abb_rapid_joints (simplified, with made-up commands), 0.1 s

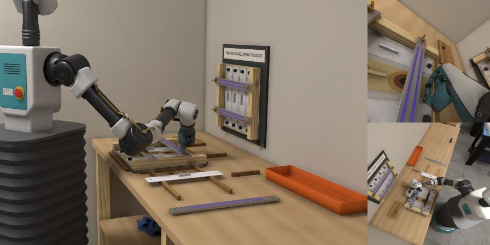R joints 14 40 99 57 -76 -26, 488 -372 10, 0 0 -100, 84 54 1, 3, tips 18 34 106, 19 59 108, 7 44 65, -10 41 58, -21 40 53. Torso joints 356. Base. Camera -1274 -1354 509, 86 48 -18, 49 -87 1
MoveAbsJ [13.9,39.5,99.4,57.3,-75.5,-25.8], v10, fine, tool0;
g_MoveTo 2.6;
Set_thumb [17.6,33.7,106.4];
Set_index [18.5,59.1,107.7];
Set_middle [6.6,43.5,65.1];
Set_ring [-9.6,40.9,57.9];
Set_little [-21.4,40.3,52.6];
Set_torso [355.6];
Set_base [0.0,0.0,0.0];

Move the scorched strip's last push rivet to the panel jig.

MoveAbsJ [13.9,39.8,99.7,57.3,-75.9,-25.4], v20, fine, tool0;
g_MoveTo 0.0;
Set_thumb [20.4,56.0,91.3];
Set_index [23.4,35.7,91.0];
Set_middle [6.6,44.5,62.7];
Set_ring [-10.6,42.1,56.5];
Set_little [-21.2,40.6,52.1];
Set_base [-0.1,0.2,0.0];
